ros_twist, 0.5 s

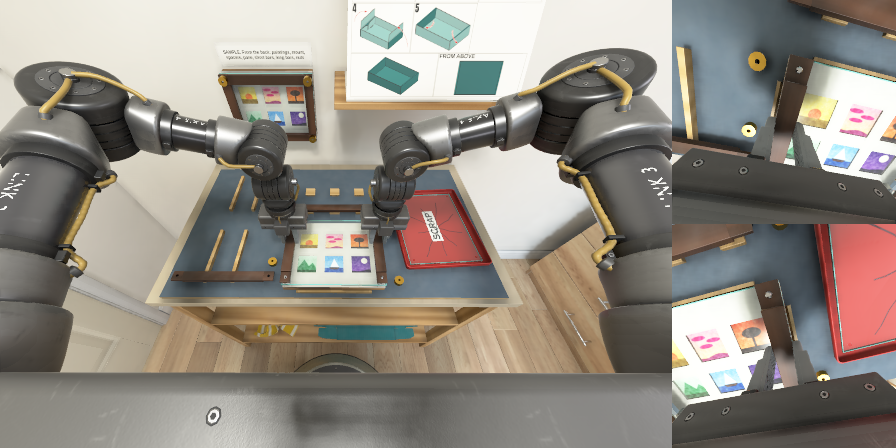R 473 -116 72, 0 0 -100, 0 -100 0, 25. L 473 128 73, 0 0 -100, -1 -100 0, 25. Base. Head 0 53. Camera 125 0 596, 61 0 -79, 0 -100 0

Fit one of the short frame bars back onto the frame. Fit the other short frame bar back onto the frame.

right_twist: {linear: {x: 0.000, y: 0.000, z: -0.019}, angular: {x: -0.01, y: 0.00, z: 0.00}}
right_gripper: {position: 0.000}
left_twist: {linear: {x: 0.001, y: 0.001, z: -0.019}, angular: {x: 0.00, y: 0.00, z: 0.00}}
left_gripper: {position: 0.000}
cmd_vel: {linear: {x: 0.000, y: 0.000}, angular: {z: 0.000}}
head: {pan: 0.00, tilt: 0.00}
